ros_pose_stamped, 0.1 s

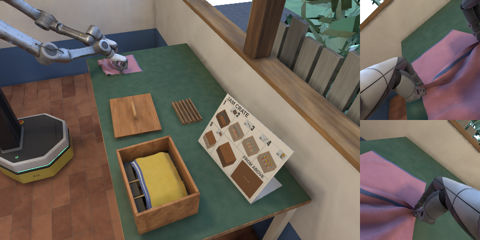R 778 -116 19, 2 -1 -100, 99 -10 2, 0, tips 15 31 134, 20 46 132, 7 48 68, -11 46 60. L 752 98 18, 2 0 -100, -100 0 -2, 0, tips 16 -36 134, 19 -52 135, 7 -49 68, -11 -47 61. Base. Camera 585 -1749 1046, 26 68 -68, 94 -34 2
right_pose: {position: {x: 0.7782, y: -0.1160, z: 0.0190}, orientation: {x: 0.742, y: 0.670, z: 0.006, w: 0.010}}
right_gripper: {position: 0.0000}
right_thumb: {thumb_x: 0.0154, thumb_y: 0.0313, thumb_z: 0.1339}
right_index: {index_x: 0.0197, index_y: 0.0459, index_z: 0.1324}
right_middle: {middle_x: 0.0066, middle_y: 0.0483, middle_z: 0.0679}
right_ring: {ring_x: -0.0108, ring_y: 0.0461, ring_z: 0.0603}
left_pose: {position: {x: 0.7518, y: 0.0982, z: 0.0176}, orientation: {x: -0.706, y: 0.708, z: -0.007, w: 0.007}}
left_gripper: {position: 0.0000}
left_thumb: {thumb_x: 0.0162, thumb_y: -0.0360, thumb_z: 0.1341}
left_index: {index_x: 0.0189, index_y: -0.0518, index_z: 0.1346}
left_middle: {middle_x: 0.0072, middle_y: -0.0486, middle_z: 0.0677}
left_ring: {ring_x: -0.0108, ring_y: -0.0465, ring_z: 0.0606}
base: {forward: 0.0000, left: 0.0000, turn_left: 0.000}

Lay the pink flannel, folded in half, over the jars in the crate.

right_pose: {position: {x: 0.7787, y: -0.1162, z: 0.0273}, orientation: {x: 0.742, y: 0.670, z: 0.007, w: 0.010}}
right_thumb: {thumb_x: 0.0192, thumb_y: 0.0689, thumb_z: 0.1180}
right_index: {index_x: 0.0258, index_y: 0.0174, index_z: 0.1132}
right_middle: {middle_x: 0.0066, middle_y: 0.0476, middle_z: 0.0684}
right_ring: {ring_x: -0.0108, ring_y: 0.0458, ring_z: 0.0606}
left_pose: {position: {x: 0.7517, y: 0.0993, z: 0.0235}, orientation: {x: -0.707, y: 0.708, z: -0.006, w: 0.007}}
left_thumb: {thumb_x: 0.0211, thumb_y: -0.0748, thumb_z: 0.1162}
left_index: {index_x: 0.0258, index_y: -0.0167, index_z: 0.1125}
left_middle: {middle_x: 0.0072, middle_y: -0.0486, middle_z: 0.0681}
left_ring: {ring_x: -0.0108, ring_y: -0.0462, ring_z: 0.0608}
